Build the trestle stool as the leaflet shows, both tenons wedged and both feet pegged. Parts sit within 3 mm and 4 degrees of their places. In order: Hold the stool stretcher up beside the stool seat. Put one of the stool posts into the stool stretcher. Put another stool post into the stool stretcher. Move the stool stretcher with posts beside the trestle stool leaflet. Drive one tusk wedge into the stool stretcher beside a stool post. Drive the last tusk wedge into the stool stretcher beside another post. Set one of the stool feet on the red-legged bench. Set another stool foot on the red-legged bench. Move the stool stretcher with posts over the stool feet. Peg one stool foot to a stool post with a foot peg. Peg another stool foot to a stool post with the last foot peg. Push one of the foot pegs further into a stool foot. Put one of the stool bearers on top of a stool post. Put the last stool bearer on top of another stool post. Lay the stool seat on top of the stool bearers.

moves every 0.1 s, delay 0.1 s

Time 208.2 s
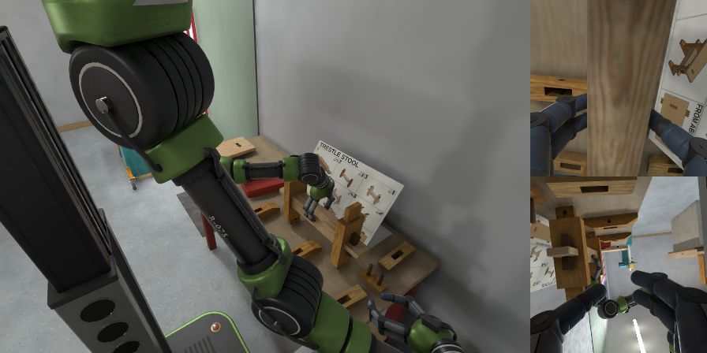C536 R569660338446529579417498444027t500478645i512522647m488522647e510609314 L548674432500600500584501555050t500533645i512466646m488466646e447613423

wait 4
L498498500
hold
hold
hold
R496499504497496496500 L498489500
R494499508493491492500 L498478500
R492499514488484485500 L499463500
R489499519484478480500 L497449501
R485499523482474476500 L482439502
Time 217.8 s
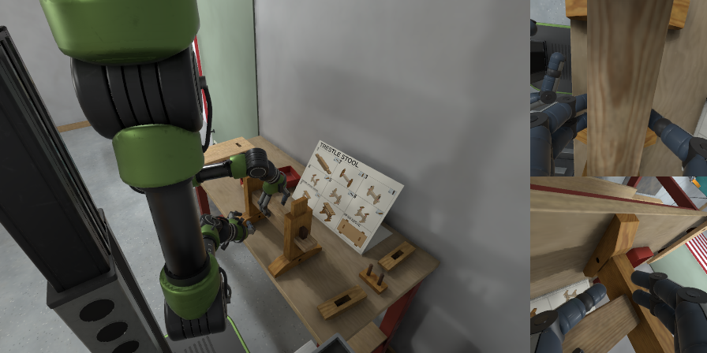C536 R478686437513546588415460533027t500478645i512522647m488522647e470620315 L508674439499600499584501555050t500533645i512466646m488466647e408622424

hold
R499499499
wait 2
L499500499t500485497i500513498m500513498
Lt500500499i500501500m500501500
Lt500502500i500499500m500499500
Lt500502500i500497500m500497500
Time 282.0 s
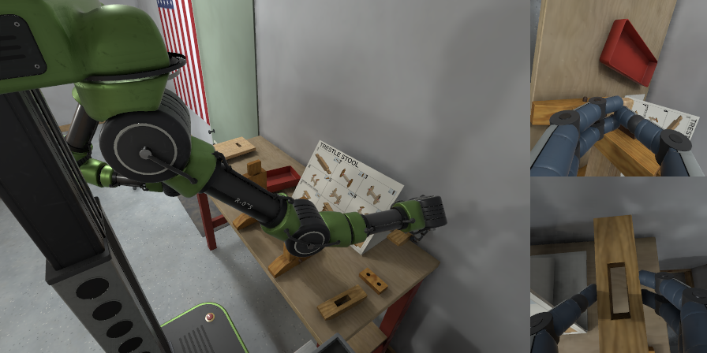C536 R618670409541587528556500417038t500473645i512527647m488527646e521614358 L459661473555566551545425549000t500504644i512496646m488496646e337618439

R499470500e501471500 L499471499e501472499
R499471500e501471500 L499472499e501472499
R499471500e501471500 L499472499e501472499
R499471500e501471500 L499472500e501472499
R499473499e501471500 L499473500e501472499
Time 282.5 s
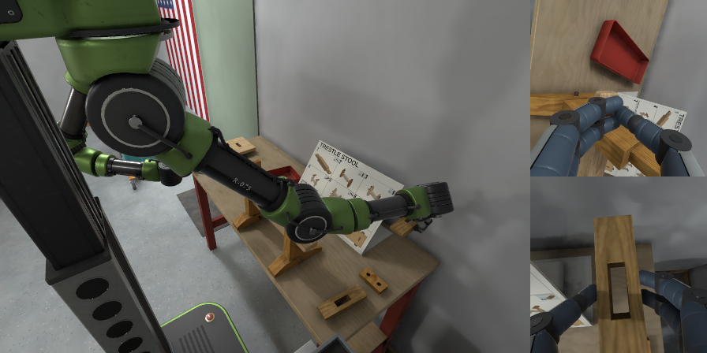C536 R618659409541587528556500417038t500473645i512527647m488527646e521603358 L459650473555566551545425549000t500504644i512496646m488496646e337607439

R499477499e501470500 L499478499e502473499
R499483499e501477500 L499484499e502479500
hold
hold
hold
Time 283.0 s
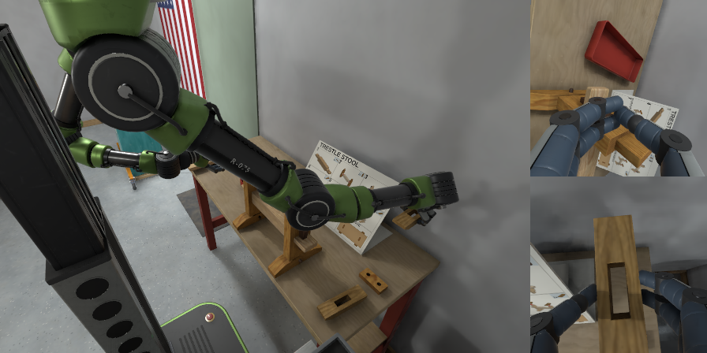C536 R618654409541587528556500417038t500473645i512527647m488527646e521595358 L459644472555566551545425549000t500504644i512496646m488496646e337599439

R499497500
hold
hold
R488493498
R477488497
R459481495500500499500
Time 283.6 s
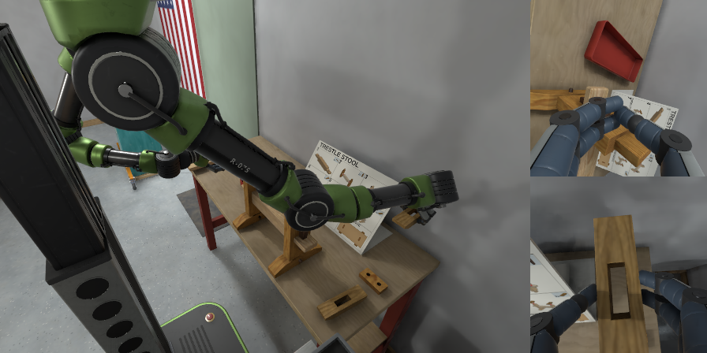C536 R617653409541587528556500417038t500473645i512527647m488527646e521596358 L459644473555566551545425549000t500504644i512496646m488496646e337599439

R446474494
R435469494
R429466494
R425464496
R424464497499500500500
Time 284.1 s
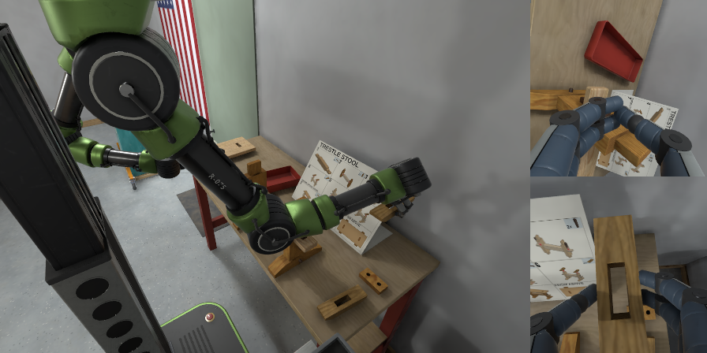C536 R592641407542586528556499417038t500473645i512527647m488527646e497612354 L459644472555566551545425549000t500504644i512496646m488496646e337599439

R423465499
R422467500
R421469500
R420472501
R420475501i500476491
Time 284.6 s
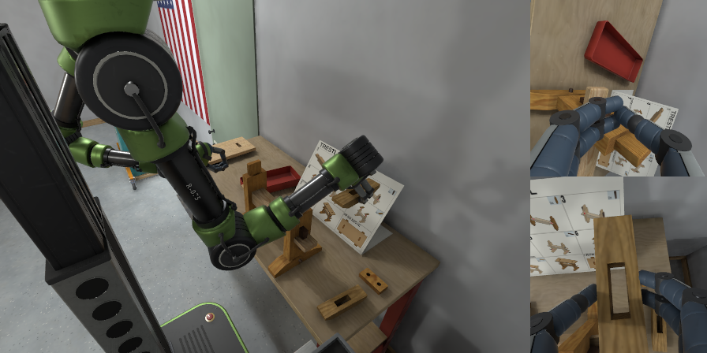C536 R562628408543586527556498417038t500473645i512527647m488527646e477619351 L459644473555566551545425549000t500504644i512496646m488496646e337599439

R420480501500501501500
R422486500
R427491499
R439496499500500500500
R454498499
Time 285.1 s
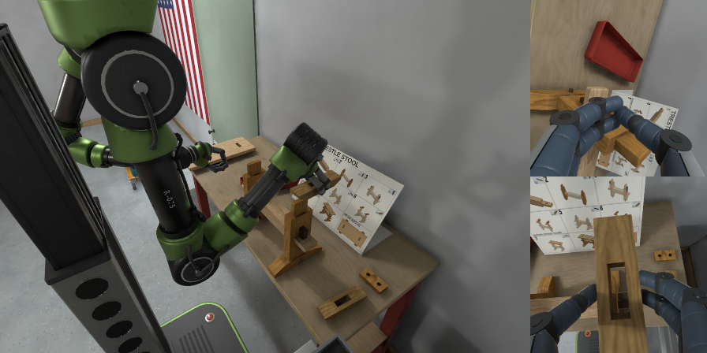C536 R535623410543587526555498416038t500473645i512527646m488527646e460621345 L459644473555566551545425549000t500504644i512496646m488496646e337599439

R472499499
R486500499
hold
hold
hold
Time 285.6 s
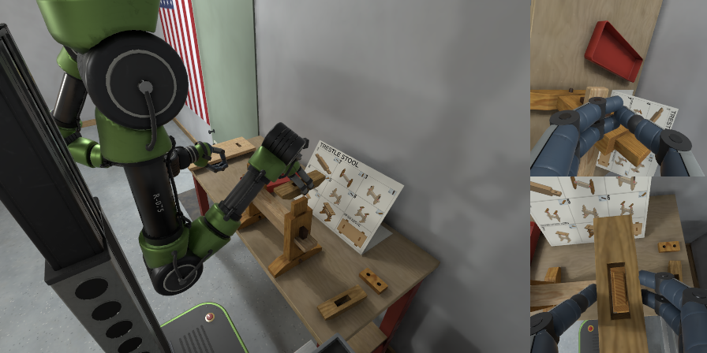C536 R526623410543586526555498417038t500473645i512527646m488527646e452621339 L459644472555566551545425549000t500504644i512496646m488496646e337599439

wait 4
R500500500
hold
hold
R500500499
hold
hold
hold
R500507499500500501500
R500514499t500527490
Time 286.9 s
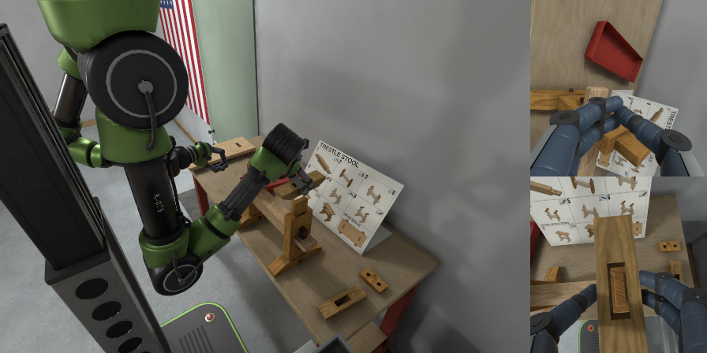C536 R526623410543587526555498417038t500473645i512527646m488527646e452621339 L459644473555566551545425549000t500504644i512496646m488496646e337599439

R500520499500501502500
R500521499
R500516499
hold
hold
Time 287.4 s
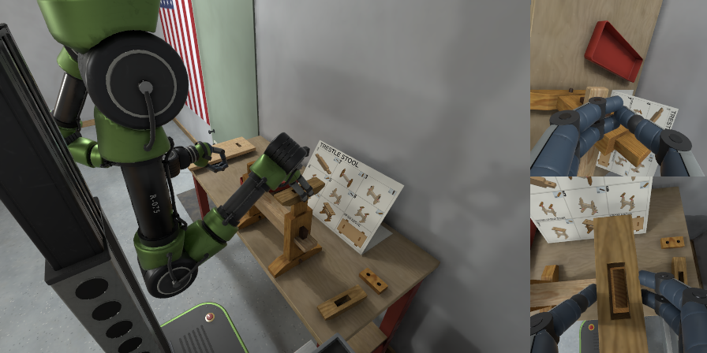C536 R526630410541587526555499416038t500473645i512527646m488527646e449621338 L459644473555566551545425549000t500504644i512496646m488496646e337599439

hold
hold
R499502500499500501500
R500505500
R500506500
R500507500
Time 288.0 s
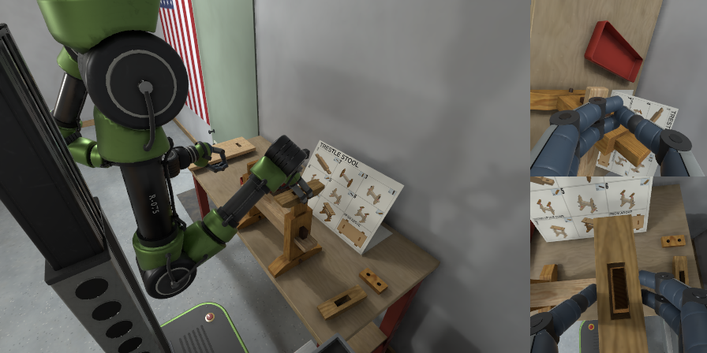C536 R526632410541588525554499416038t500473645i512527646m488527646e449621338 L459644473555566551545425549000t500504644i512496646m488496646e337599439

R499507499
R499507499
R500507499
R500507499
hold
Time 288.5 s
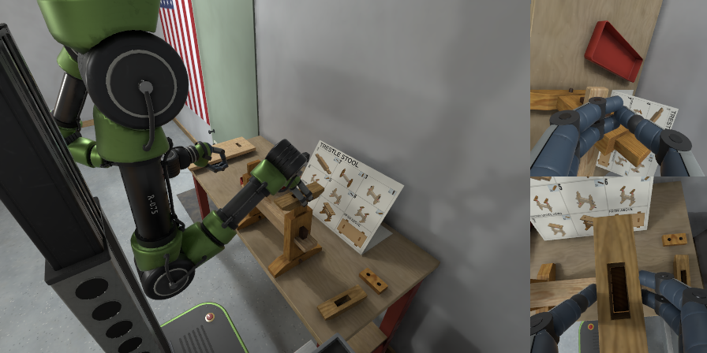C536 R526635410540588525554499416038t500473645i512527646m488527646e448621337 L459644473555566551545425549000t500504644i512496646m488496646e337599439

hold
hold
hold
R499508500
R499516500
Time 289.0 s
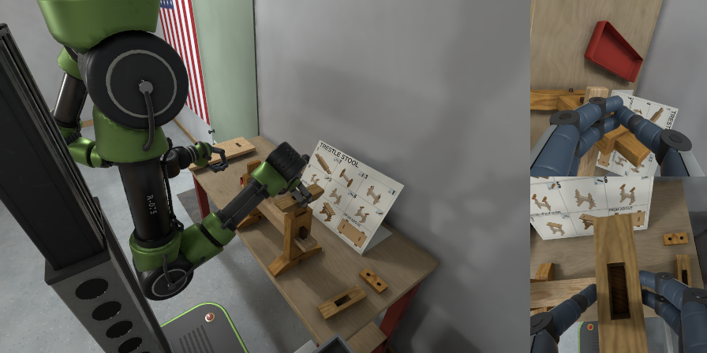C536 R526636410540588525555499416038t500473645i512527646m488527646e448621336 L459644473555566551545425549000t500504644i512496646m488496646e337599439

R499523499500500499500
R499524499
R499522499
R499518499
R499512499
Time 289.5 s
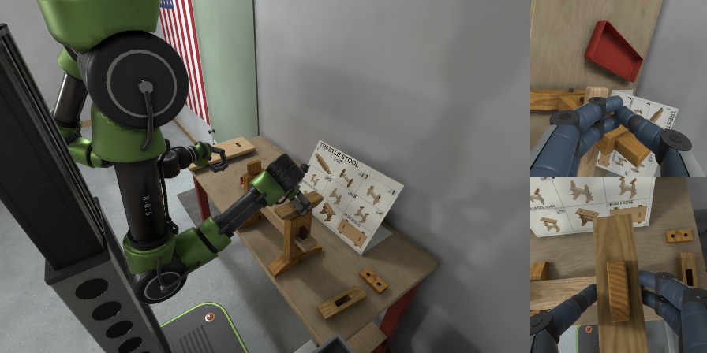C536 R526644410541588525555498416038t500473645i512527646m488527646e445620335 L459644472555566551545425549000t500504644i512496646m488496646e337599439

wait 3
Rt500520493i500481494m500482495
Rt500507499i500493499m500494499
Rt500499500i500501500m500501500
Rt500498500i500502500m500502500
Rt500497500i500503500m500503500
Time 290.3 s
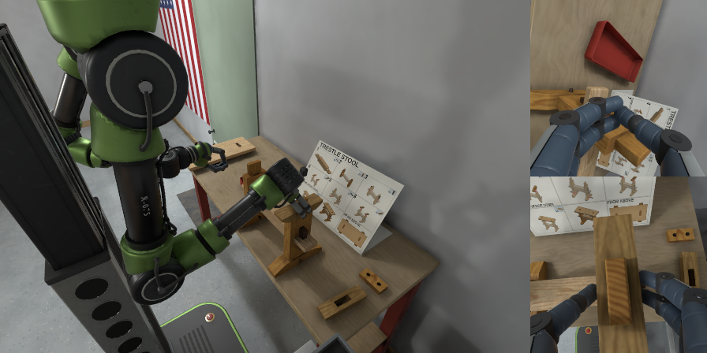C536 R526646410541587525555499416042t500470645i512529647m488529647e444620334 L459644472555566551545425549000t500504644i512496646m488496646e337599439

R500501500t500496500i500504500m500504500
Rt500493500i500506500m500506500
hold
hold
Rt500499501
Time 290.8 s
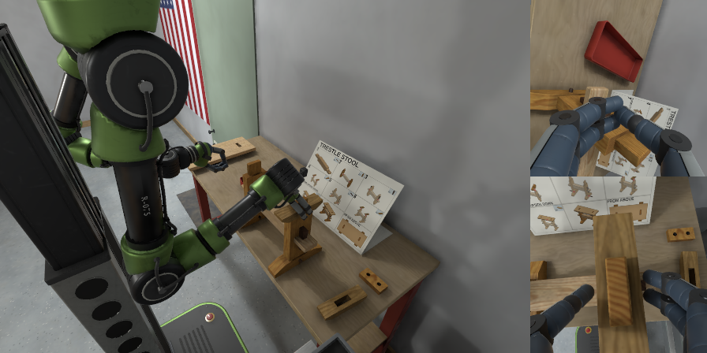C536 R526647410541588525555498416054t500464645i512535647m488535647e444620334 L459644473555566551545425549000t500504644i512496646m488496646e337599439

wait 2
R496489496t500494500i500506500m500506500
R492477493
R489462488499500500500
R493452485498501501500i500503500m500503500
R513453480494503504500
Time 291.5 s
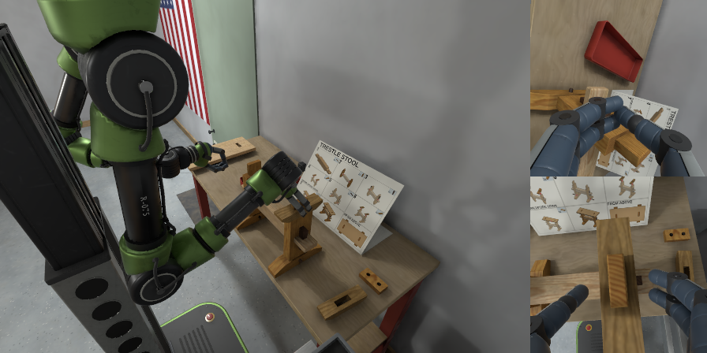C536 R524639408541588525555498416066t500458646i512541647m488541647e443620334 L459644473555566551545425549000t500504644i512496646m488496646e337599439

R536463475490504508500t500499500
R554487469488505510500
R562511464488504510500
R560531461490504510500
R555544460492504510500
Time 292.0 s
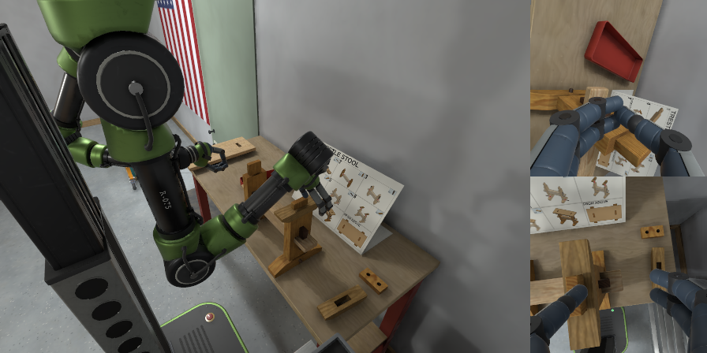C536 R538632397532594512551494414068t500457645i512542647m488542647e459621344 L459644473555566551545425549000t500504644i512496646m488496646e337599439

R549552460493503509500
R543558461494503509500
R538563462495503508500
R534566464496503509500
R528570465496502509500
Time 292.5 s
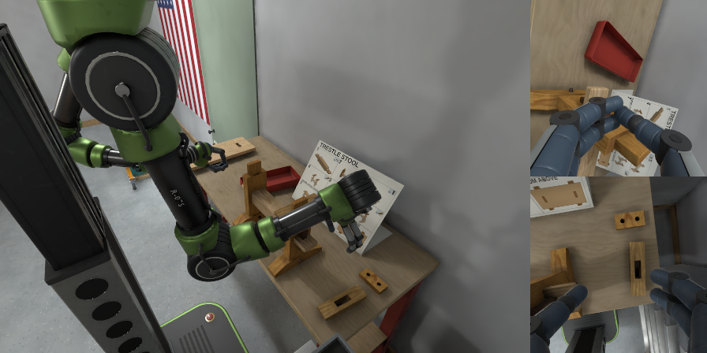C536 R557656379518598503548494412068t500457645i512542647m488542647e473620346 L459644472555566551545425549000t500504644i512496646m488496646e337599439

R522571466497502510500
R511570469498503510500
R502566473498503510500
R494555479499503509500
R491541486499502507500
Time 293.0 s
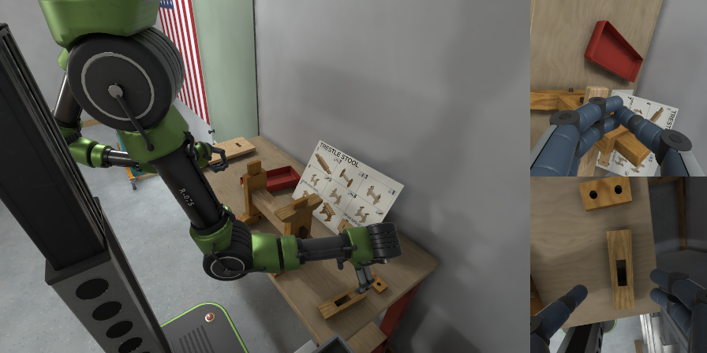C536 R562681368505600500546498411068t500457645i512542647m488542647e480619345 L459644472555566551545425549000t500504644i512496646m488496646e337599439

R491525491
R494512496
hold
hold
hold
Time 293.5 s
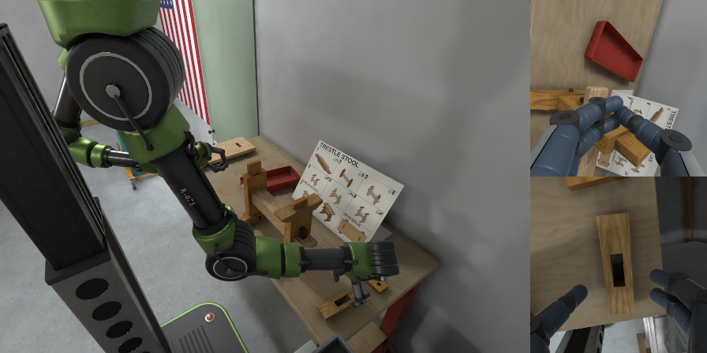C536 R559690366500600500545500410068t500457645i512542647m488542647e482618345 L459644472555566551545425549000t500504644i512496646m488496646e337599439

hold
R499508500t500505500i500495500m500495500
R499517500
R499526500t500505500i500495500m500495500
R499529500t500504500
R499528500500500500500t500511498i500491499m500491499
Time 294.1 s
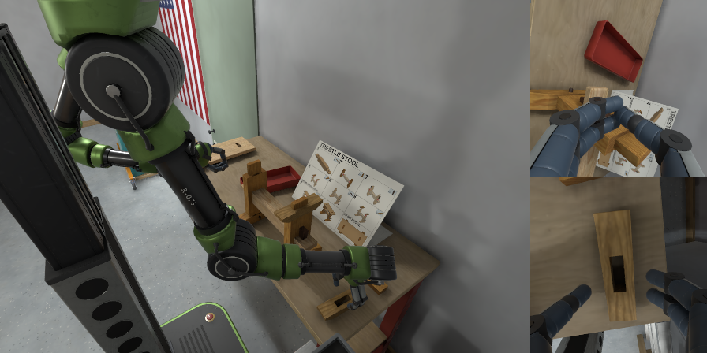C536 R559695366500600500544500410059t500462646i512537647m488537647e483618345 L459644472555566551545425549000t500504644i512496646m488496646e337599439

R499526500t500504500i500497500m500497500
R499522499t500498500i500501500m500501500
R499519499i500503500m500503500
R500512499
R499507500i500501500m500501500
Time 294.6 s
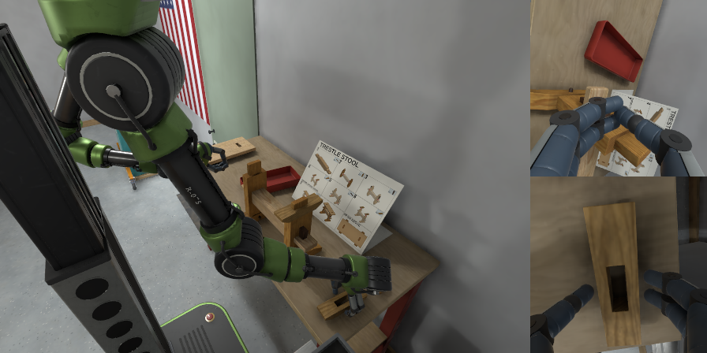C536 R559705366500600500545500410055t500463645i512535646m488535646e487617345 L459644472555566551545425549000t500504644i512496646m488496646e337599439

hold
hold
hold
Rt500504500i500496500m500496500
Rt500505500i500495500m500495500
hold
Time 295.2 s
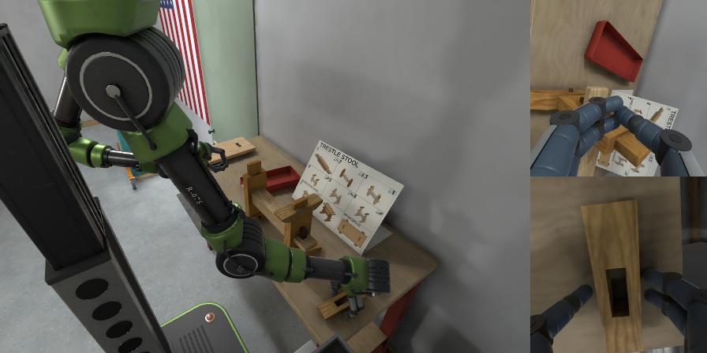C536 R559706366500600500545500410051t500465645i512533647m488533647e488617345 L459644472555566551545425549000t500504644i512496646m488496646e337599439

Rt500505500i500495500m500495500
Rt500505500i500495500m500495500
Rt500505500i500495500m500495500
Rt500505500i500495500m500495500
Rt500505499i500496499m500496499
Rt500516495i500488497m500487497
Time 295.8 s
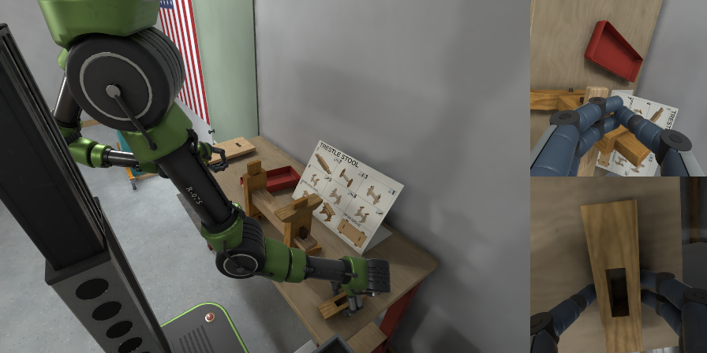C536 R559706366500600500545500410041t500470646i512528647m488528647e488617345 L459644472555566551545425549000t500504644i512496646m488496646e337599439

Rt500526489i500480493m500480493
Rt500528489i500478493m500478493
Rt500528489i500476492m500476492
Rt500527490
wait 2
R500489499 L497499502500499500500
R500479500 L495499504
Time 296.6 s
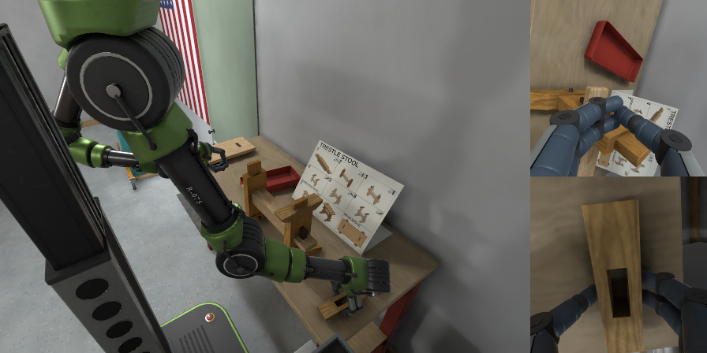C536 R559706366500600500545500410038t500473644i512528646m488528647e488617345 L459644472555566551545425549000t500504644i512496646m488496646e337599439

R501465504501499500500 L495499504500498500500
R503455512
R508452530503496500500
R513455548504494500500
R517458562506492500500
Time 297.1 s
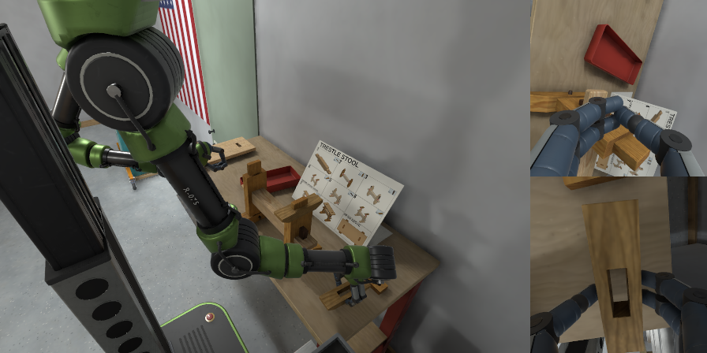C536 R561694369500600501546501411038t500473644i512528646m488528647e485617346 L458643474554566552544425549000t500504644i512496646m488496646e337599437

R519459570507491500500
R518459572507492501500
R516457572506493501500
R512454570505494502500
R509452570504496502500
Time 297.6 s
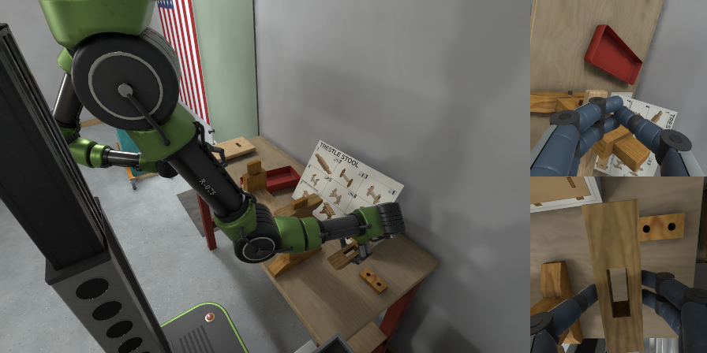C536 R569678395500600509555507417038t500473644i512528646m488528647e496613354 L458644474554566552544425549000t500504644i512496646m488496646e337599437

R505449568503498503500
R502447567501500504500
R497443564499503505500
R490440561497506506500
R480439556495510507500
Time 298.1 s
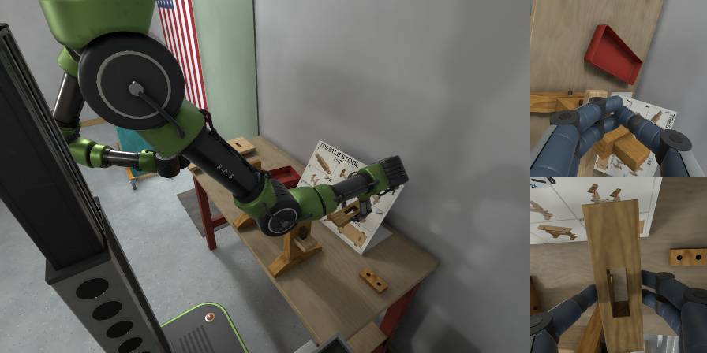C536 R572658422495599511557512418038t500473644i512528646m488528647e506605365 L458643474554566552544425549000t500504644i512496646m488496646e337599437

R470439551493512507500
R457445546492513508500
R447451542492513508500
R437461539493511508500
R431469537495508507500
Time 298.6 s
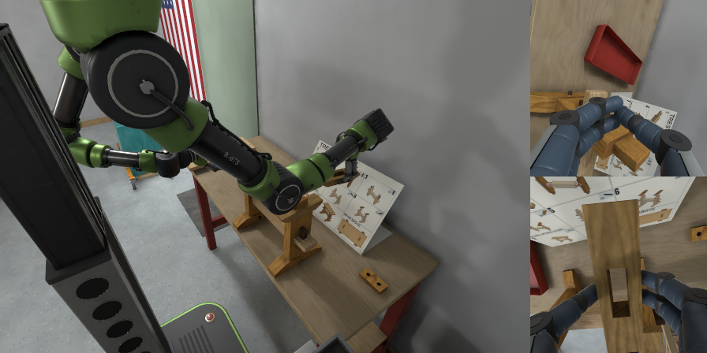C536 R561636443486599504543509410038t500473644i512528646m488528647e506601377 L458643474554566552544425549000t500504644i512496646m488496646e337599437

R426477535497504505500
R423482532499501503500
R421486529500497500500
R418489525500494498500
R417492521500492494500
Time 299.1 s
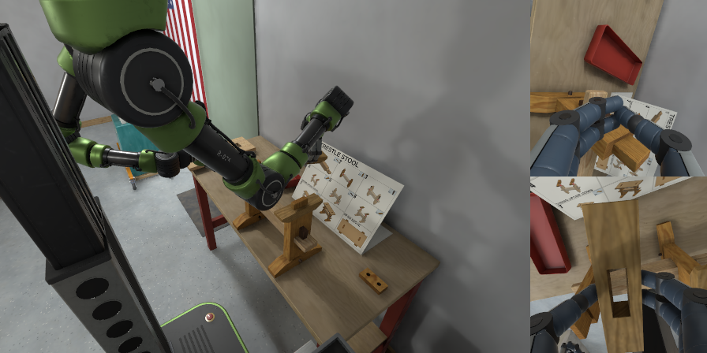C536 R533626458481598500537507407038t500473644i512528646m488528647e495604383 L458644474554566552544425550000t500504644i512496646m488496646e337599437

R416493517500490491500
R418494512501489489500
R423495508501488487500
R436497504501490488500
R451497502500492491500
